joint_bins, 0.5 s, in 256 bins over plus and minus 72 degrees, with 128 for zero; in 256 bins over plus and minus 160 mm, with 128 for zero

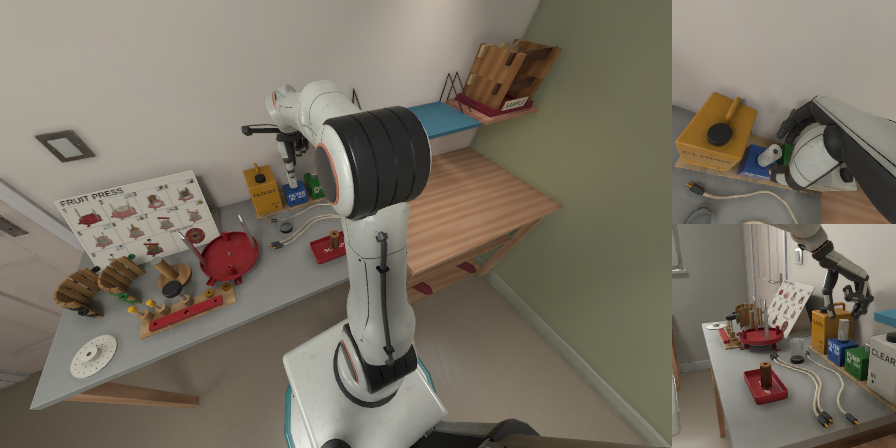R joints 6 12 96 -23 42 8, 705 -72 177, -1 0 -100, 95 -31 -1, 52, tips 21 30 176, 34 103 178, 9 103 178, -14 56 92, -30 56 84. Torso joints 357. Camera 10 119 666, 57 -32 -76, -48 -88 0

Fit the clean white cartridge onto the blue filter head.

128 128 128 128 128 128 98 128 128 128 128 128 128 128 128 128 128 129 129 128 127 129 128
